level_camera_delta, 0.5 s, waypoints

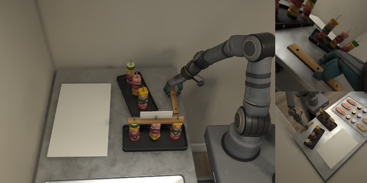R 173 1042 910, 0 100 -6, -100 0 -4, 21, tips 13 22 105, 20 55 106, 5 56 105. Base. Camera 1055, 1 75 66, 100 -1 0

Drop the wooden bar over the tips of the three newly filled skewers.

R501501500500500500483t503528489i498486495m499488495 B500500500
